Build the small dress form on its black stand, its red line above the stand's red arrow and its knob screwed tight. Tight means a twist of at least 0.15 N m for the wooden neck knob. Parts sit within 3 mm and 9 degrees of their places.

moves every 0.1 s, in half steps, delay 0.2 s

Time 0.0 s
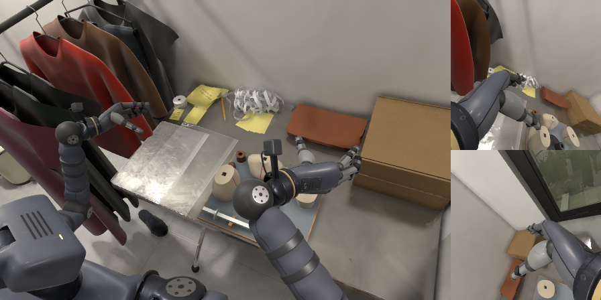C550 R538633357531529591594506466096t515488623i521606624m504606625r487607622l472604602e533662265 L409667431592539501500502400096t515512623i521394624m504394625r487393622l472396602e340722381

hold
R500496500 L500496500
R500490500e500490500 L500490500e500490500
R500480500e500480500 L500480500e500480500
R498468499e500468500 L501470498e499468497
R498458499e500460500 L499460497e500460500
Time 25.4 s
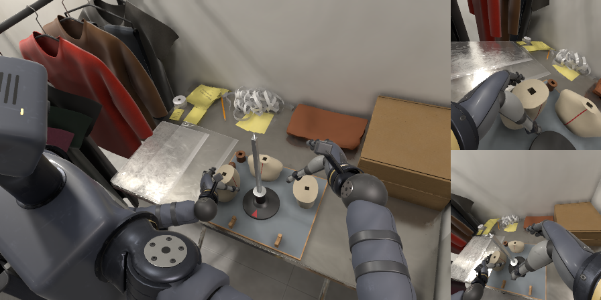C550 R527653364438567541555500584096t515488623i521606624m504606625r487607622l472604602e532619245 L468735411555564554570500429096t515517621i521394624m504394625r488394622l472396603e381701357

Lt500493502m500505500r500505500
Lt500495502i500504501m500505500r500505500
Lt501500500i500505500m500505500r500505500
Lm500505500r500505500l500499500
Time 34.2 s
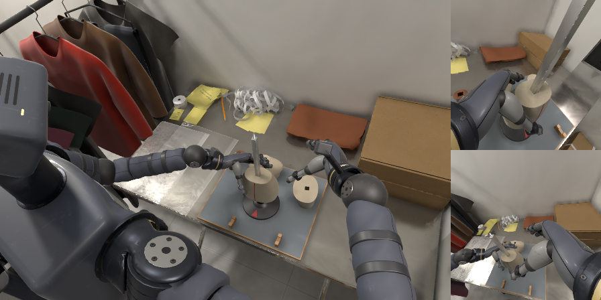C550 R527653364438567541555500584096t515488623i521606624m504606625r487607622l472604602e532619245 L496714397558564450434501425096t517520618i521388621m504386621r487386617l472387596e371690397

L450486545e448472536
L456490538500500500500e457476528
L468492527e468482519
L483496513e482488511
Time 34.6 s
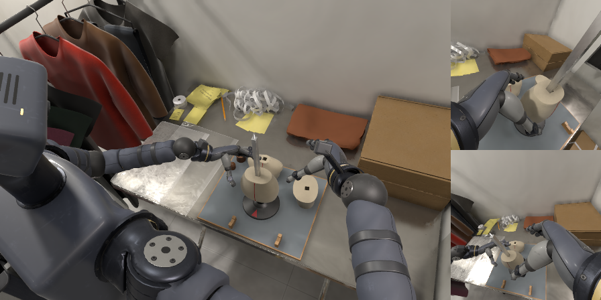C550 R527653364438567541555500584096t515488623i521606624m504606625r487607622l472604602e532619245 L487712405559564450434501425096t515520619i521388621m504386621r487386617l472388597e361685404

L494498504
hold
hold
Rt500499500i500502500
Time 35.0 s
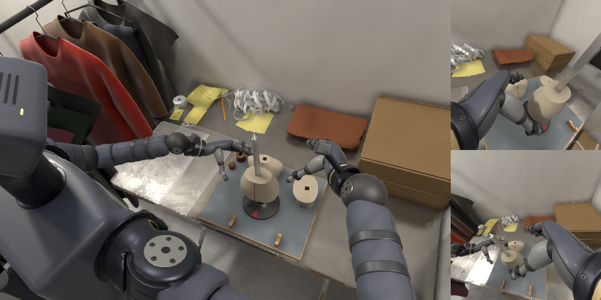C550 R527653364438567541555500584096t515488623i521606624m504606625r487607622l472604602e532619245 L484711408559564450434501425096t515520619i521388621m504386621r487386617l472388597e359683405

Rt500493497i500508496m500504498r500502499
Rt500485492i500516491m500513492r500509495l500505497
Rt501480488i500520487m500518488r500513492l499509494
Rt501483487i500519485m500518486r500520485l498516486
Rt498490491m500513490l498516484
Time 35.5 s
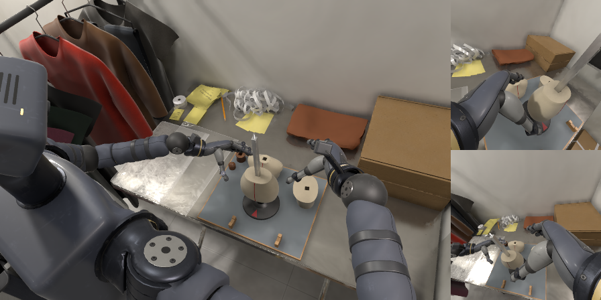C550 R527653364438567541555500584096t515475617i521618619m504617619r487614617l472608600e532619245 L484711408559564450434501425096t515520619i521388621m504386621r487386617l472388597e359683405

Rt499495494i500506493m500507494r500510492
Rr500505496
Rl499504496
R502506501500504500500t500506506i500491508m500491508r500491507l501493507 L494496500501498498500
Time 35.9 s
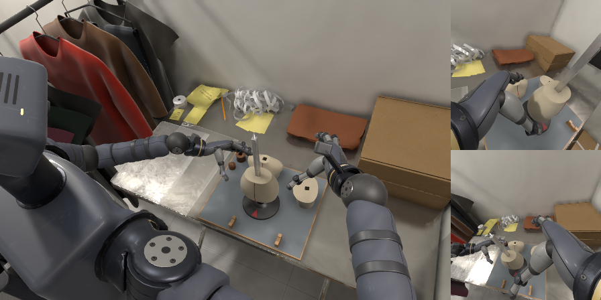C550 R527653364438567541555500584096t515464607i521629607m504630609r487629606l471621588e532619245 L484711408559564450434501425096t515520619i521388621m504386621r487386617l472388597e359683405

R503516503498508499500t500512510i500488510m500488510r500488510l502489510 L483490501499494497500
R508532509496516501500t500512509i500488510m500488510r500488510l502490510 L466480495497488497500
R513552517495526503500t500510506i500494504m500494504r500495504l501496503 L448468485494480494500
R516568522495532503500i500494504m500494504r500494504l500499501 L437458475493474489500
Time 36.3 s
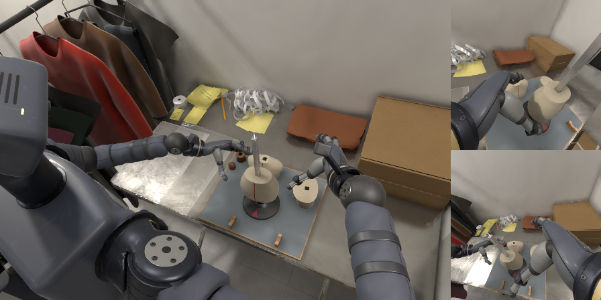C550 R528656365439567543558501581096t515471614i521621615m504621616r487621612l472614595e532620245 L482709408561563451437501423096t515520619i521388621m504386621r487386617l472388597e355684402

R518576523496534501500t500504502m500496502 L430452469493472489500
R520578523494534500500t500500501i500498501m500499500r500497502 L433452466493474489500
R520578523496534501500t500505501i500492503m500495501 L441456468495476490500
R520582523496536499500t500497498i500499500m500500501 L451464471494478492500
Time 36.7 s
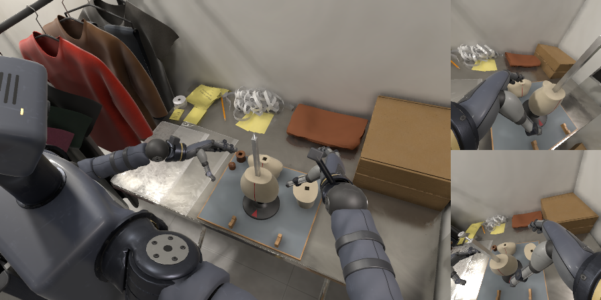C550 R532670370449568553575505566096t515480618i521614619m504614621r487615617l472612597e535624250 L468700403573556461452501412096t515520619i521388621m504386621r487386617l472388597e341689386

R518588523499538497500t500503501i500499501m500500501 L465474478496484494500
R516592522501540498500t500512504i500495502m500498501 L478482484497490495500
R513598519501540496500t500502501i500501500m500499500
R510602516504540495500t500507502i500497501m500497501 L498498499
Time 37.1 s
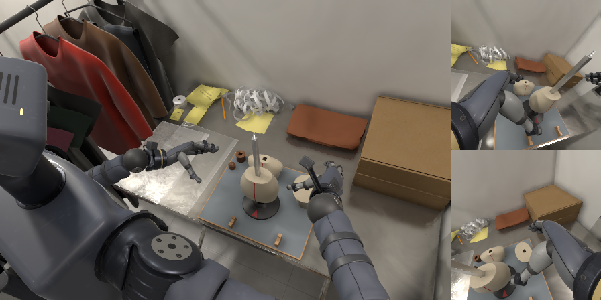C550 R536691375466569564591506541096t515483620i521611621m504613621r487615617l472612597e537636257 L459692398581551471466500406096t515520619i521388621m504386621r487386617l472388597e335691372

R504604514506540496500t500493497i500505498m500502499 L500500500
R500604513506538496500
R498598514508536496500
R496588518508534496500m500501500
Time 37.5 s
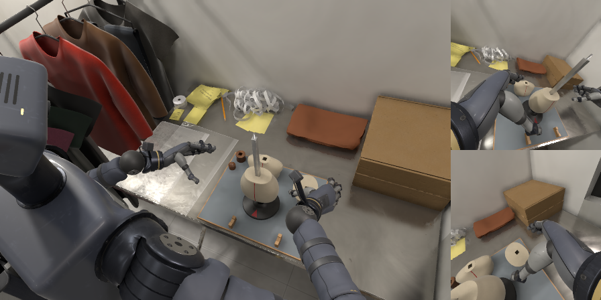C550 R538710379485568572598503518096t515485620i521611621m504612621r487615617l472612597e532657265 L458692397581550471466500406096t515520619i521388621m504386621r487386617l472388597e335691371

R496566518506526496500
R498542514503516497500e476540528
R500518506503508499500
hold
